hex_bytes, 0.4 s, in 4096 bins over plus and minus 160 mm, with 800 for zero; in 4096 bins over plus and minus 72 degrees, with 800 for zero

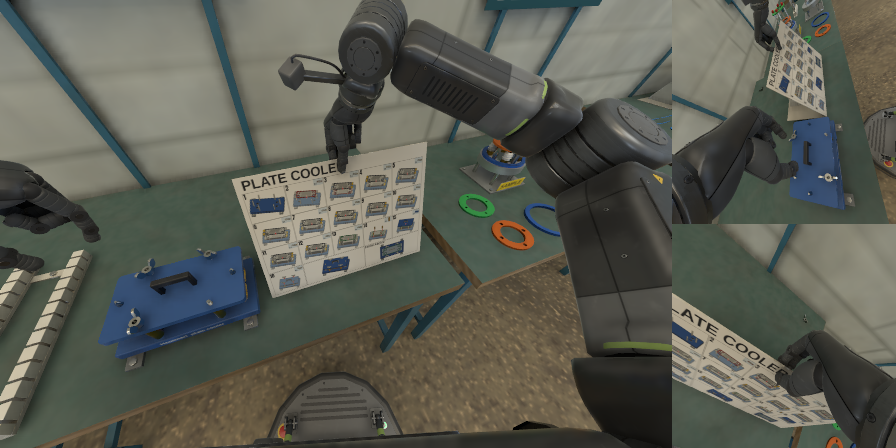R 10 266 399, 7 98 -19, -33 20 92, 0, tips 15 40 123, 23 53 125, 6 53 125, -10 40 63, -21 40 57. L -337 224 162, 0 100 0, -68 0 -73, 25, tips 15 -19 125, 15 -75 126, 6 -43 74, -10 -40 66, -22 -39 59. Base. Head -3 46. Camera 536, 0 75 67, 100 0 0

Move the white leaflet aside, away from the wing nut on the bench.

8035E577A7CE803800FFA8008008008008008008008008008017FF7DD7FA8037E5800800800800800800BD6800800800800800800800800800800800800800800800800800800800800
